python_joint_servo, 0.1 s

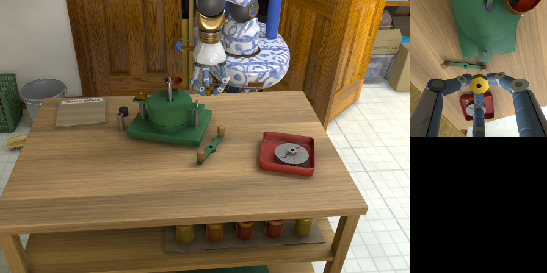R joints 54 42 56 81 -35 75 -122, 547 -176 176, 1 0 -100, -58 81 0, 26, tips 0 -20 146, 19 11 146, -18 11 146. Torso joints 523. Base. Camera 1572 -287 761, -80 8 -59, 9 100 2
arm.servo_j([0.945, 0.730, 0.978, 1.416, -0.608, 1.310, -2.125])
arm.gripper.move(0.026)
arm.move_thumb(0.000, -0.020, 0.146)
arm.move_index(0.019, 0.011, 0.146)
arm.move_middle(-0.018, 0.011, 0.146)
torso.move(0.523)
base.move(0.000, 0.000, 0.000)

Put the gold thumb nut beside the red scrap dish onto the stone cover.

arm.servo_j([1.076, 0.759, 1.102, 1.463, -0.681, 1.333, -2.539])
arm.gripper.move(0.011)
arm.move_thumb(0.000, 0.000, 0.136)
arm.move_index(-0.006, -0.005, 0.130)
arm.move_middle(0.007, -0.006, 0.130)
